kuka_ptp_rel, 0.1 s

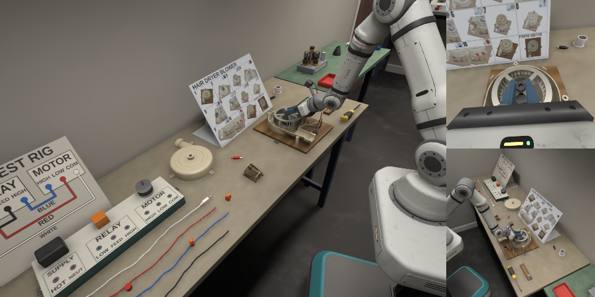R joints 53 38 125 143 42 12, 486 -411 91, 77 -33 -55, -40 -92 0, 19. Torso joints 555. Base. Camera 395 581 701, 31 -70 -64, -94 -34 -8

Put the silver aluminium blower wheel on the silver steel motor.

PTP_REL {A1 -0.04, A2 0.29, A3 -0.02, A4 0.23, A5 0.21, A6 -0.26}
GRIP(0.3)
